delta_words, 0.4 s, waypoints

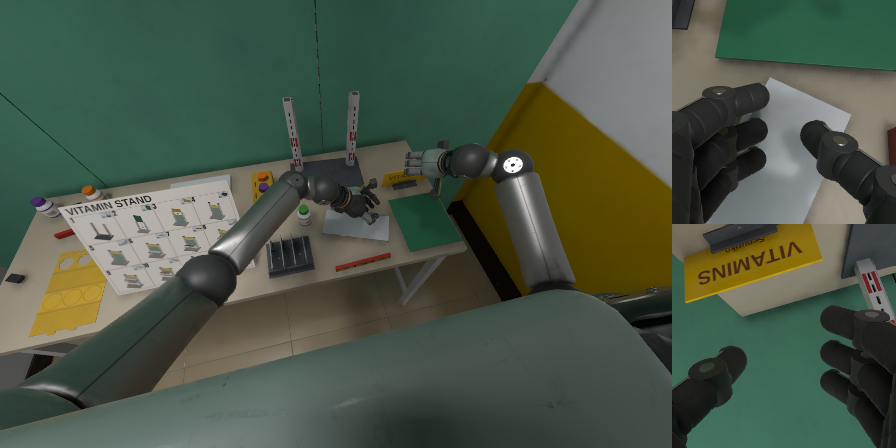R 260 564 576, -15 71 68, -99 -15 -6, 46, tips 0 -33 145, 23 30 147, 0 30 147, -23 30 147. L 117 663 474, 64 73 25, 27 9 -96, 20, tips 0 20 145, 23 -18 146, 0 -18 146, -23 -18 146. Base. Camera 785, 0 84 54, 100 0 0

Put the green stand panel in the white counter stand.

R left 1 down 22 away 9 tipnear 4 cw 18 tipleft 17 open 1t500500500i500500500m500500500r500500500 L right 0 close 1t500500499i500500500m500500500r500500500 B500500500
